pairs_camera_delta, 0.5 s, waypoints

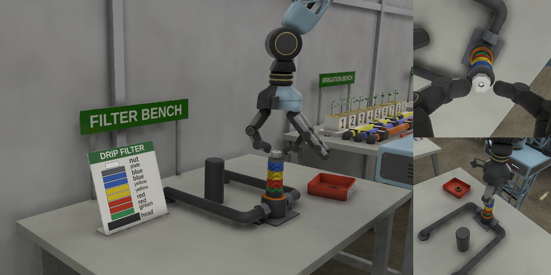R 184 37 1101, -2 98 22, 94 9 -34, 30, tips 0 -28 158, 30 122 160, 0 26 161, -30 123 158. Camera 448, 1 -98 -21

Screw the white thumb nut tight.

position x=+1 y=-1 z=+1 rotation rx=+0.0 ry=+0.2 rz=+0.0 grip=-15 thumb thumb_x=+0 thumb_y=+6 thumb_z=+0 index index_x=+0 index_y=+3 index_z=-3 middle middle_x=+0 middle_y=-10 middle_z=+0 ring ring_x=+0 ring_y=+2 ring_z=-2
